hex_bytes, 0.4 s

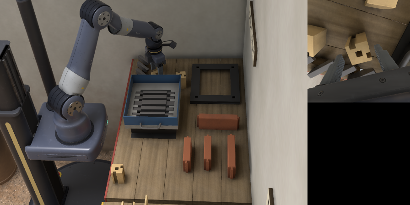R -97 1383 1629, 0 100 0, 45 0 -89, 63. Base. Camera 1465, -6 69 72, 100 8 0

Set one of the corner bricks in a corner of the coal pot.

8038048CD8008008006E8800800800
